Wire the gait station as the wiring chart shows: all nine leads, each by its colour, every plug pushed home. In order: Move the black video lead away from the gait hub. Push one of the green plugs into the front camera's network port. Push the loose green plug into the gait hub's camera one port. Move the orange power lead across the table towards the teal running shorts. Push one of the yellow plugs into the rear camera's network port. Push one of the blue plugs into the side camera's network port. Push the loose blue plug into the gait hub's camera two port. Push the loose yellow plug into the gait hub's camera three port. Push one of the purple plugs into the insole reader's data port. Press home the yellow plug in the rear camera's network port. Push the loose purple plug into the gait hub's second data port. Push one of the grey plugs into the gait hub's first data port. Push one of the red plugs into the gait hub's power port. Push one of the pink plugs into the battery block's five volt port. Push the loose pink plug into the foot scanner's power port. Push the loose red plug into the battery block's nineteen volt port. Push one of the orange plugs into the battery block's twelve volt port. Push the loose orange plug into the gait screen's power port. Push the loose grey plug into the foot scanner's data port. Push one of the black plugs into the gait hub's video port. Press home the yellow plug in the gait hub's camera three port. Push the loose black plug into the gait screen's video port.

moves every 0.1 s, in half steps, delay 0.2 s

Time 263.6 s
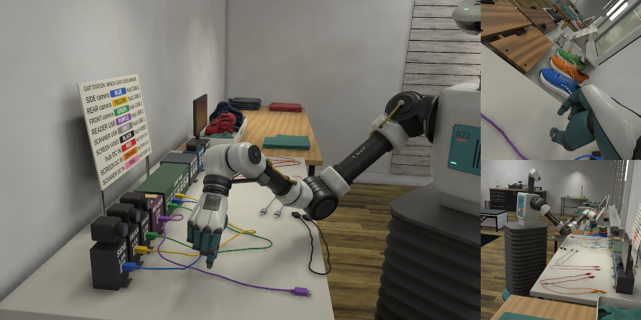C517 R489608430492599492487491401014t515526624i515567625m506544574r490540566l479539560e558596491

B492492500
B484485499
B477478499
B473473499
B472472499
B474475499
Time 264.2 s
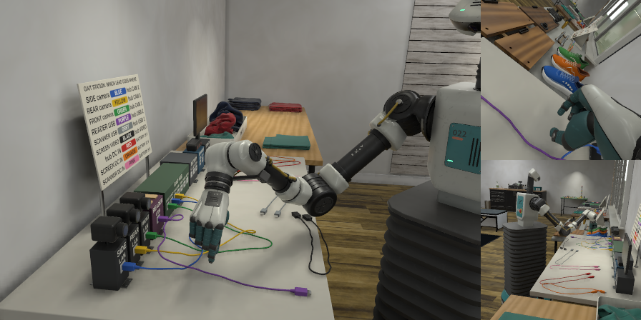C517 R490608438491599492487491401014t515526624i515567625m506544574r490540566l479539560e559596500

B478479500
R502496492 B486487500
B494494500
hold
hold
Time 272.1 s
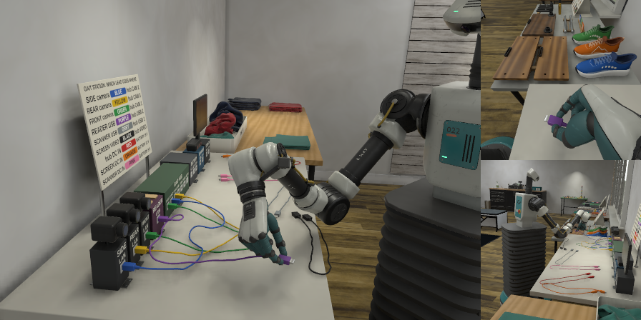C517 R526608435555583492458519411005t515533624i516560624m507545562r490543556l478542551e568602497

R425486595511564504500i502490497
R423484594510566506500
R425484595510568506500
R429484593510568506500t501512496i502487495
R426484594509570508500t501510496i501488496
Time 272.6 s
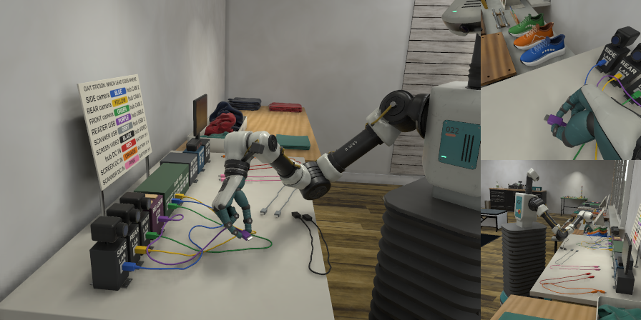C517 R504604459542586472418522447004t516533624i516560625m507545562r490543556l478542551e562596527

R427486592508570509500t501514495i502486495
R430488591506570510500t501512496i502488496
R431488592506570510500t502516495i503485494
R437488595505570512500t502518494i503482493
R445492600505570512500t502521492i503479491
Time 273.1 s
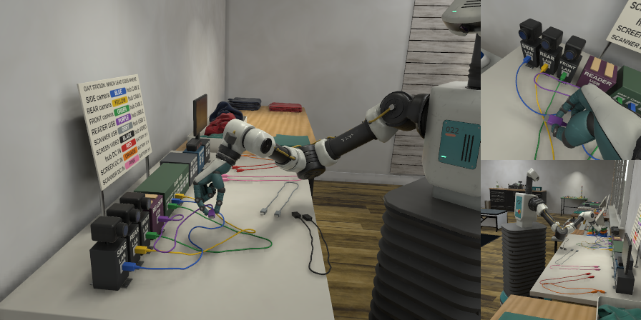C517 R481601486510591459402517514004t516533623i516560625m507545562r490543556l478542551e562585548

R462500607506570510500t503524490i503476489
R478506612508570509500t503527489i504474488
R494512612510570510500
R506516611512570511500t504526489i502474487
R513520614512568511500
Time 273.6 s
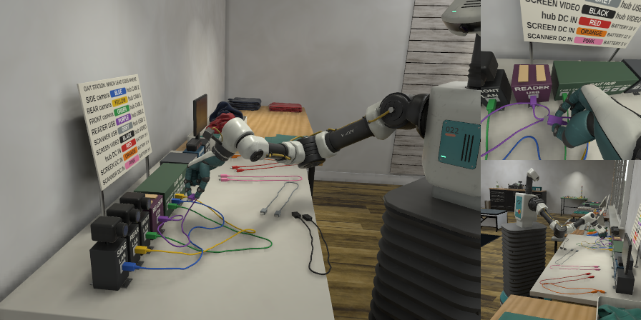C517 R470602514477592468429506570003t514534623i517560625m507545562r490543556l478542551e564579557

R516522613510568510500
R517522611510564510500
R515520603506558510500
R511516585499542513500
R508512567494528515500t506526489
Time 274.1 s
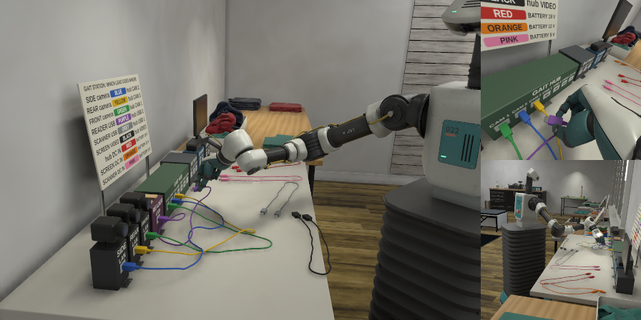C517 R472608544456590495479495598003t514534623i517560625m507545562r490543556l478542551e568576563

R505512556491522511500t506523490i503477489
R500514557491524508500t506526489i504474488
R488514549494522506500
R479514529498518503500t503522491i504478491
R475518507499514502500t502521492i504480492
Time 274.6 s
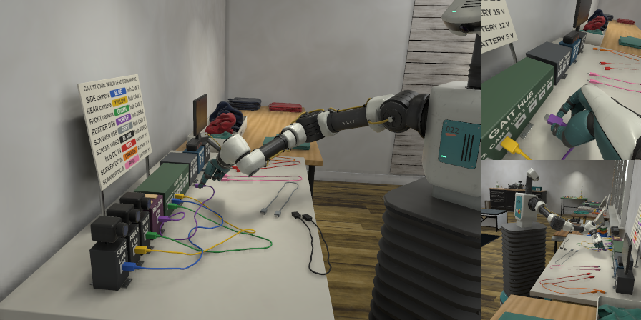C517 R471612559448585501500500600003t517534624i516560624m507545562r490543556l478542551e568561571

R473514499500510500500t501523490i504477490
R471506498503508499500t502526488i504474487
R480500498t502524490i502475488
Ri501474487
Ri504476489
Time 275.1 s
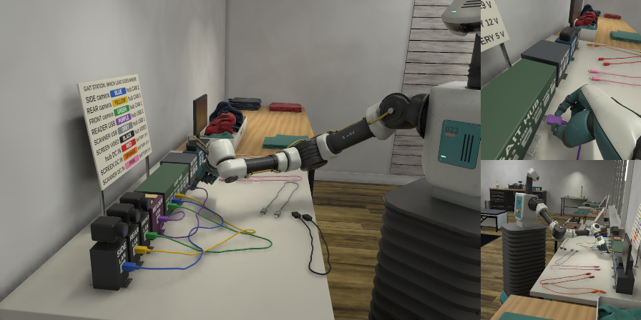C517 R464616562448585506511500599003t516535623i518560625m507545562r490543556l478542551e565582555

Rt502515495i503484494
Rt501509497i502489496
hold
Rt500510497
R504496498
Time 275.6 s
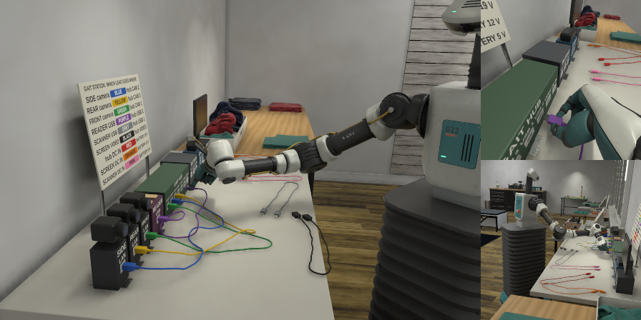C517 R463616562447585506511500599004t517533624i516560625m507545562r490543556l478542551e565584553

hold
hold
hold
R501496503500496500500
R498496503500494500500
R495494504
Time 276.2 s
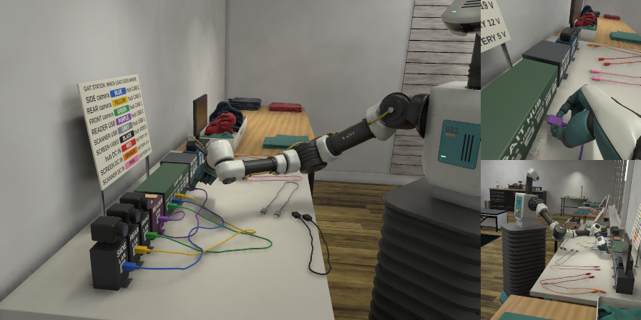C517 R463616562447585506511500599005t517533624i516560624m507545562r490543556l478542551e565584553

R495494501501498503500
R497496501
hold
hold
hold
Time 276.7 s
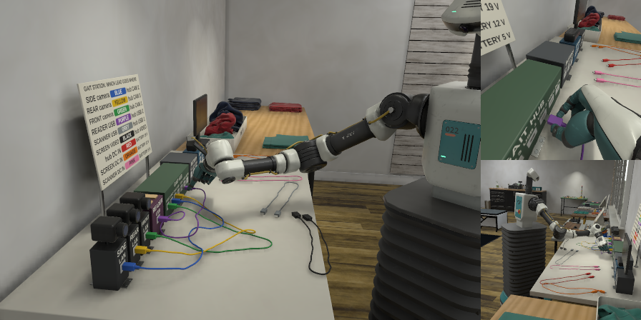C517 R462616562447584505508500600005t517533624i516560624m507545562r490543556l478542551e565583553

R500494500
R497494501t499511497
R493496501
R492496498
R495496497
Rt502515495i502487495
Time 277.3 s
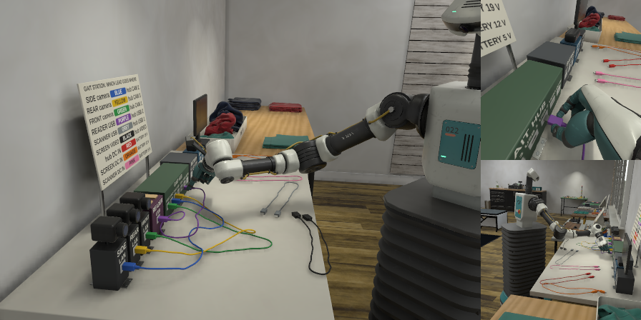C517 R461616563447584505508499600005t515533624i516560624m507545562r490543556l478542551e564584552

Rt503517494i503483494
Rt503520492i503481492
Rt504525489i505476489
R499498497500502500500t504529487i505472486
R498498496500504500500i506471486
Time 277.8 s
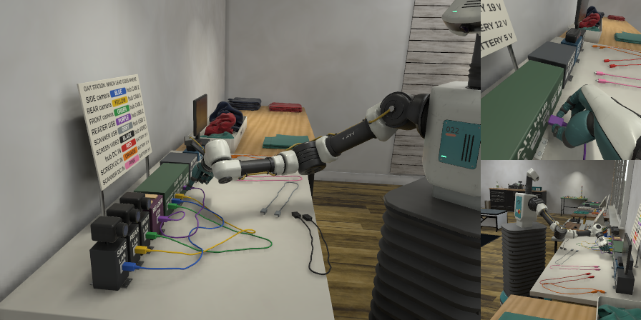C517 R460616563447584505508499600004t515534623i516560624m507545562r490543556l478542551e563584551

R491498495500506500500
R487498495500506500500
R485500494499506502500
R484500496499506502500
R482500495t507526488
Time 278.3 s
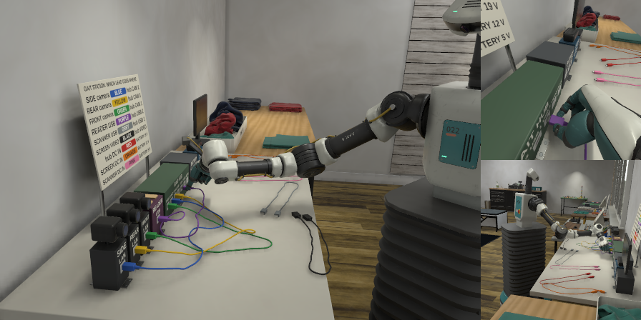C517 R459616563448585507512499599002t513535623i516560625m507545562r490543556l478542551e561585546

R483500493500504500500
R484502491499506502500t507526488
R487500490501508503500
R489500491
hold
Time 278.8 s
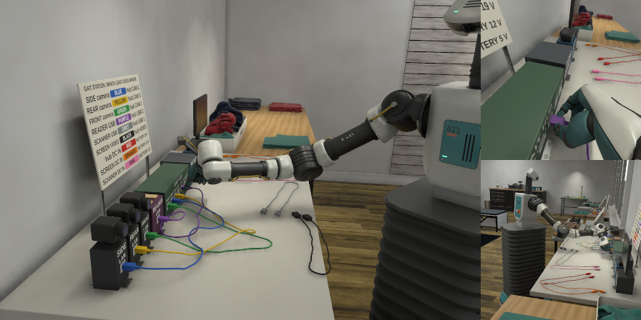C517 R458616563448585510518500598002t512536622i515561625m507545562r490543556l478542551e558586539

hold
R500498496499498502500
R510498499
R510498499
hold
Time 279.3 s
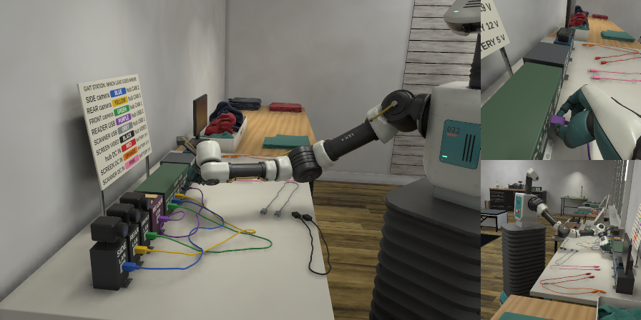C517 R458616562448585512521499598002t512536622i515561625m507545562r490543556l478542551e557586538

hold
Rt503520492i504477490
R504496498t501507498i501492498
R503494499t500499500i500501500
Rt500497500i500503500
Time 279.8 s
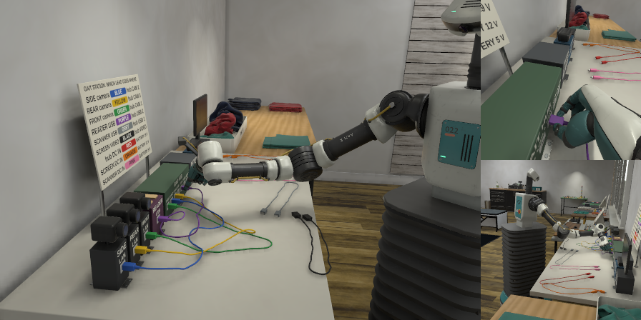C517 R458616562448584512520499598002t513536623i515561625m507545562r490543556l478542551e559586541

R507492499t500496500i500504500
R509488500
R518476501497490498500
R525466500497480494500t501497501m500499505r500499502l500499501
R528460500500470484500t501497501m500498507r500498506l500498505
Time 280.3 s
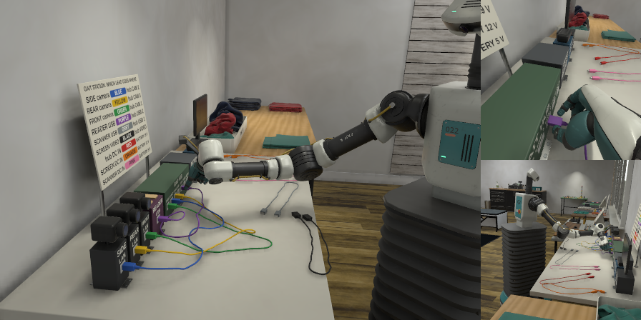C517 R460614562448585509518500598009t513531623i515566625m507545562r490543556l478542551e560585545

R528462495501464473500t502497501m500499508r500499505l500498504
R530466487503460463500t501498501m500500506r500499503l501499506
R530472480502454455500m499500505r500498504
R528480472497450452500m499500502l501500504
R525486468494448455500t500499500m500500502l500500502
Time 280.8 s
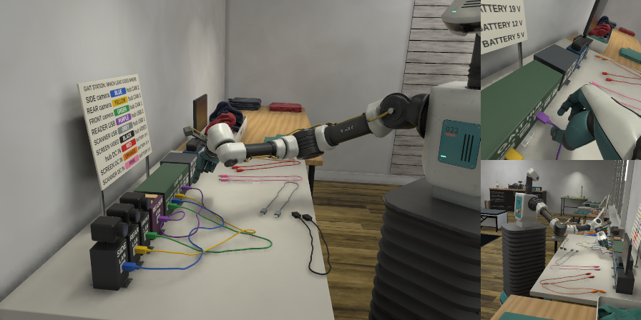C517 R467607560467594498489498599012t515528624i515567625m507543571r490541561l478539556e563574560

R522492466489444459500r500500502
R520494465487440463500
R519496463485440466500r500501501
R519498463485438470500r500501501
R520500461484436475500
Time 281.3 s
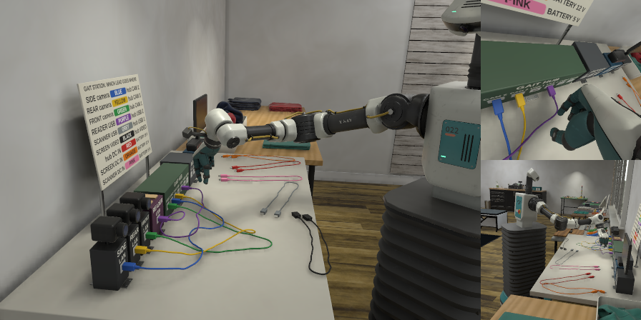C517 R474606551509599485444517581013t515527624i515567625m507543574r490539565l478539559e562562565

R521498459484434479500
R522498457487434483500
R523498456488432489500
R526500450492430491500
R528500451496430495500
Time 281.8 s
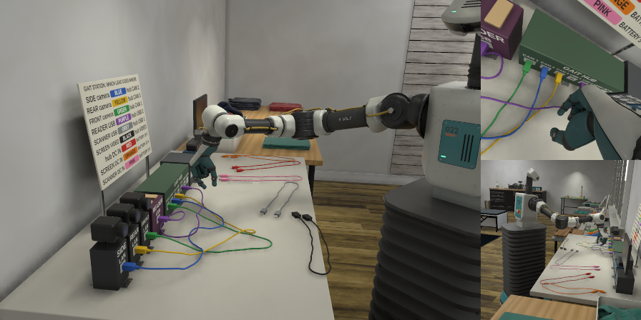C517 R480606539539591489413541528013t515527624i515567625m507543574r490540566l478539559e560559565

R527500449497430498500
R529498450500430500500
R530498451498432503500
R530500451497432505500
R534500448501442505500
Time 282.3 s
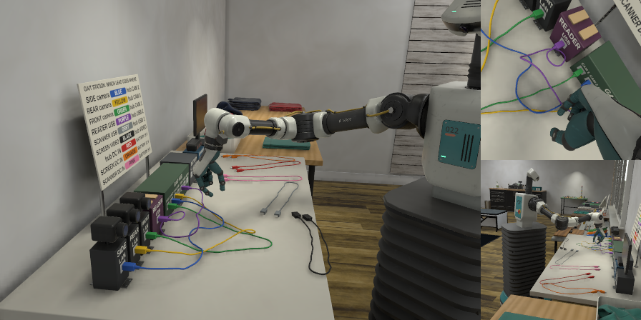C517 R486607528541591512413542475013t515527624i515567625m507543574r490540566l478539559e560561564

R534500444505454503500
R521498464504474500500
hold
R503496499500500500500
hold
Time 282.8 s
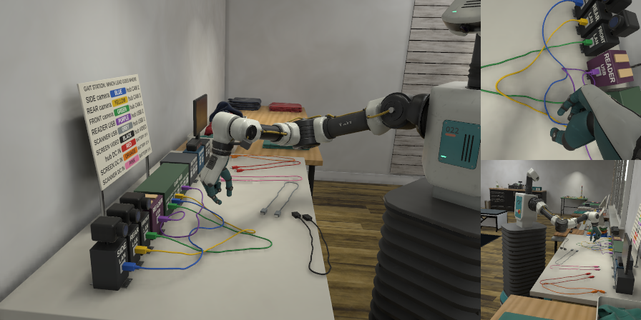C517 R492608517530591528429541443013t515527624i515567625m507543574r490540566l478539559e561566562

hold
hold
B498498500
B494494500
B489489500
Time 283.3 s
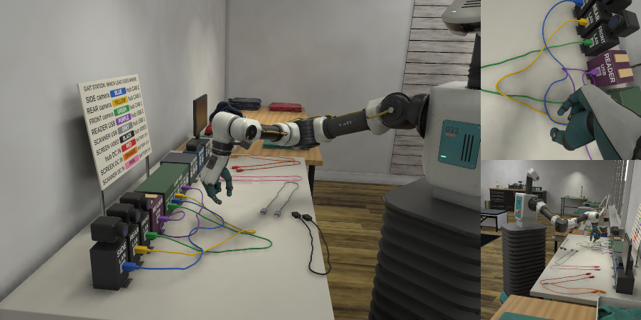C517 R492607518530591528428541444013t515527624i515567625m507543574r490540566l478539559e561566562

B484484500
B479480500
B476476500
B473474500
B471471500
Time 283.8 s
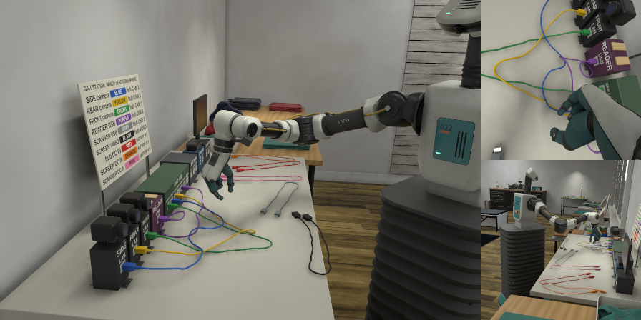C517 R494608528530591528428541444013t515527624i515567625m507543574r490540566l478539559e562566572

B469470500
B468469500
B468468501
B469468500
B469470500
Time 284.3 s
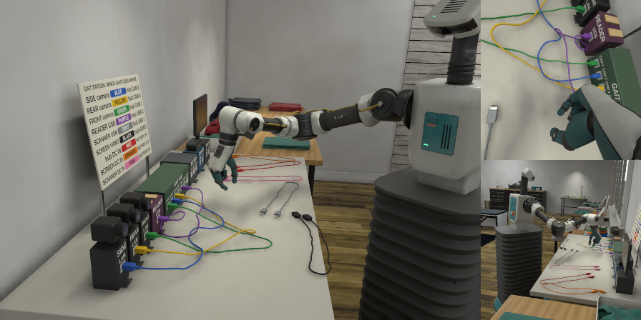C517 R497607553530591528428541444013t515527624i515567625m507543574r490540566l478539559e565566598

B470471500
B474474500
B477477500
B481481500
B484485500
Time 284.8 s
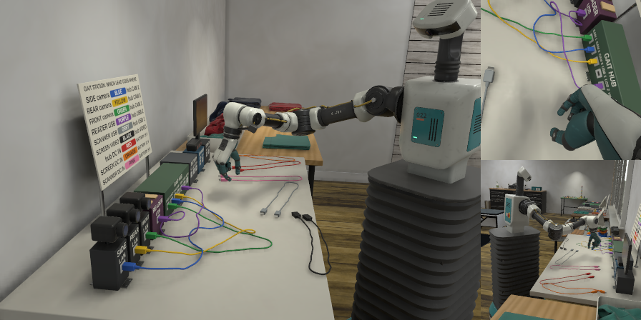C517 R499607574530591528428541444013t515527624i515567625m507543574r490540566l478539559e567566618

B489489500
B494494500
hold
hold
hold
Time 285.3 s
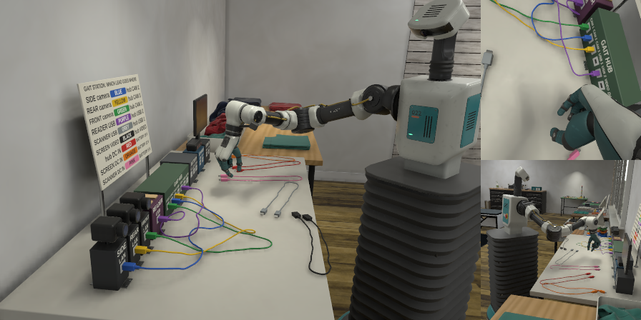C517 R500607581530591528428541444013t515527624i515567625m507543574r490540566l478539559e568566625

hold
hold
hold
hold
hold
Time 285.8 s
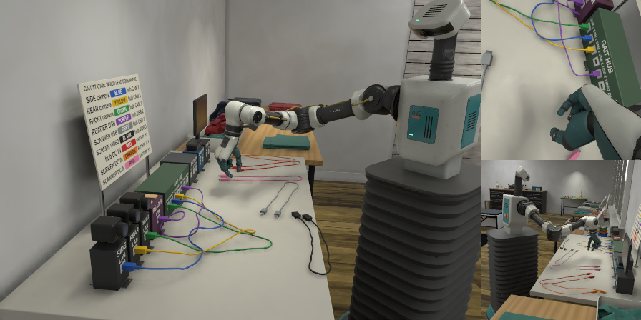C517 R500608580530591528428541444013t515527624i515567625m507543574r490540566l478539559e568566625

R518498473501482505500
R533500450503462511500
R536500445502446513500
R531498453499436513500
R530500460499434513500
